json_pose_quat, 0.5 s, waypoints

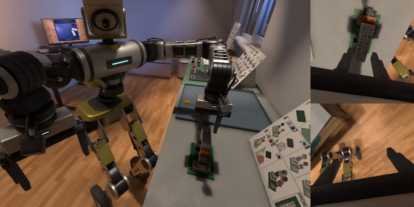R 332 -328 225, 0 0 -100, 0 -100 0, 110. L 469 109 154, 0 0 -100, -88 -48 0, 43. Base. Camera 641 -339 520, -60 61 -51, 71 70 1
{"right": {"position": [0.332, -0.328, 0.225], "rotation": [0.000, -1.000, 0.000, 0.000], "gripper": 0.110}, "left": {"position": [0.469, 0.109, 0.154], "rotation": [0.001, -0.861, 0.509, -0.002], "gripper": 0.043}, "base": [0.000, 0.000, 0.000]}

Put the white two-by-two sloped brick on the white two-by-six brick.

{"right": {"position": [0.332, -0.327, 0.225]}, "left": {"position": [0.370, 0.260, 0.136], "rotation": [-0.001, -0.867, 0.498, -0.002], "gripper": 0.048}}
